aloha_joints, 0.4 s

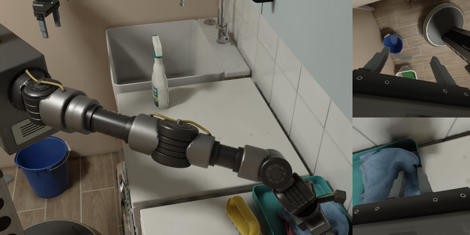R joints 90 71 -119 25 -37 27 -82, 470 -917 63, 48 -31 -82, -53 -85 0, 26. L joints 149 39 -119 136 -65 38 127, 360 258 272, 0 0 -100, -84 -55 0, 88. Torso joints 704. Base. Camera -286 -1206 995, 52 60 -61, 74 -67 -3
[2.604, 0.683, -2.083, 2.381, -1.135, 0.670, 2.223, 0.80, 1.563, 1.236, -2.080, 0.439, -0.644, 0.470, -1.431, 0.24, 0.704, 0.000, 0.000, 0.000]

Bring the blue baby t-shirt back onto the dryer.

[2.604, 0.683, -2.083, 2.380, -1.136, 0.670, 2.223, 0.80, 1.540, 1.239, -2.064, 0.455, -0.630, 0.457, -1.418, 0.11, 0.704, 0.000, 0.000, 0.000]
